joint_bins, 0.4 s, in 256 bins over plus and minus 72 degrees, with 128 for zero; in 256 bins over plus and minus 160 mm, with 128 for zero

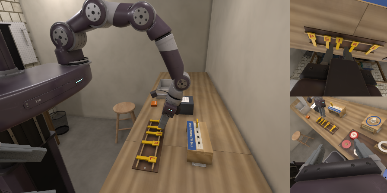R joints 61 28 32 131 72 48 -4, 264 -229 256, 44 65 -62, 76 -64 -12, 94. L joints 4 64 22 71 -2 45 -2, 425 217 82, -36 0 -93, 0 -100 0, 34. Torso joints 914. Base. Camera 503 -366 481, -23 89 -40, 97 23 -6

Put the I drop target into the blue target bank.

128 128 128 128 128 128 128 255 128 129 127 127 128 130 128 92 128 128 128 128
